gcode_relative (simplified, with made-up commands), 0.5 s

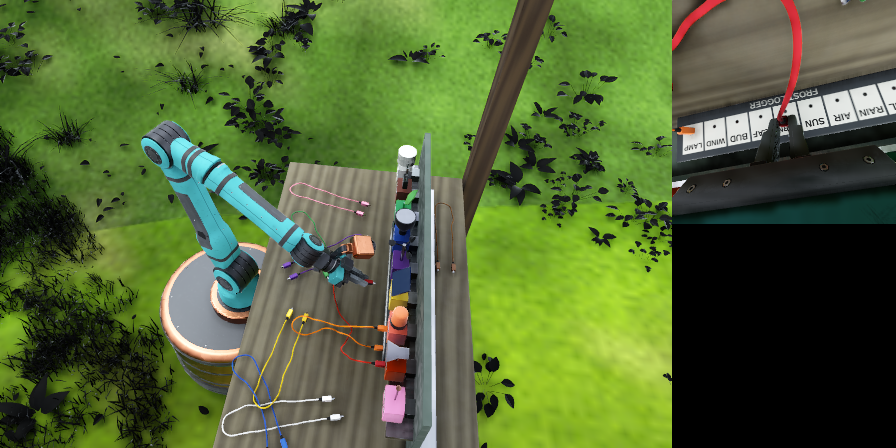R 574 -88 898, 81 9 -59, -11 99 0, 13. Base. Camera 662 -924 2198, -14 62 -77, 97 23 2

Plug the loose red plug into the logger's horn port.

G91 G1 X21.4 Y1.6 Z-20.7 A0.1 B-1.9 C0.0 S0.0
